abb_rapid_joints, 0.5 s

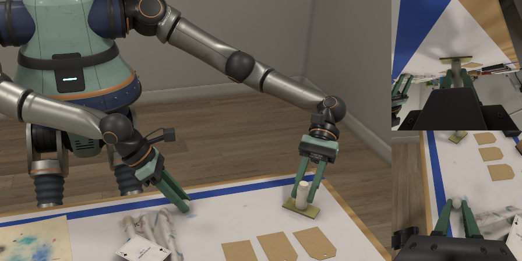R joints 75 -13 -95 51 -94 43 -11, 500 231 17, 19 57 -80, 96 -28 2, 24. L joints 39 53 -17 41 106 -72 96, 561 489 38, 62 -55 -56, 68 74 1, 24. Torso joints 261. Camera 1227 93 623, -85 20 -49, 23 97 -1
T_ROB_R: MoveAbsJ [75.5,-13.3,-95.3,50.5,-94.0,43.0,-11.5], vmax, fine, tool0;
T_ROB_R: g_MoveTo 24.0;
T_ROB_L: MoveAbsJ [39.3,53.0,-16.9,41.1,106.5,-72.2,96.5], vmax, fine, tool0;
T_ROB_L: g_MoveTo 23.6;
Set_torso [260.6];

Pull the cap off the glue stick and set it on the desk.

T_ROB_R: g_MoveTo 47.0;
T_ROB_L: MoveAbsJ [38.8,53.1,-16.7,41.9,106.5,-71.7,97.1], vmax, fine, tool0;
T_ROB_L: g_MoveTo 0.0;
